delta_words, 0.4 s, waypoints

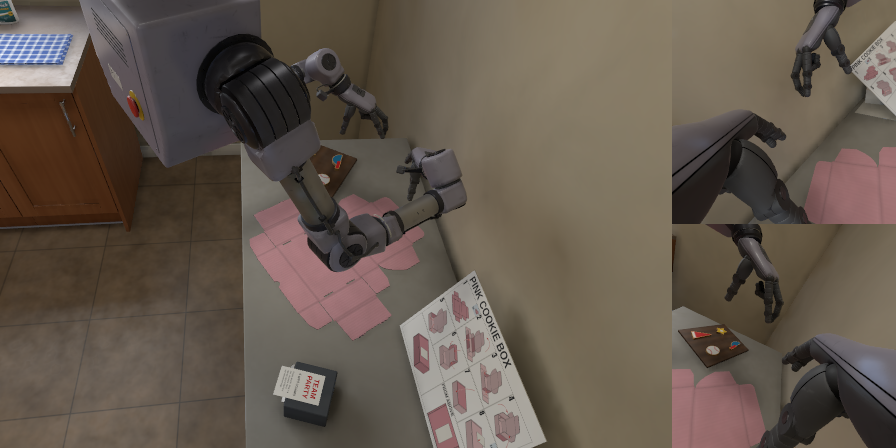R 274 884 925, -7 98 18, 9 -17 98, 96, tips 15 -12 123, 26 105 124, 5 106 125, -11 40 66, -27 38 60. L 151 885 1106, 15 98 -12, -97 17 19, 96, tips 15 12 123, 26 -105 124, 5 -106 125, -11 -40 66, -27 -38 60. Base. Camera 1252, 6 76 65, 100 -8 0

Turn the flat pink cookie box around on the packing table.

R down 102t500500500r500500500l500500501 L down 102t500500500i500500500m500500500r500501500l500500501 B500500500
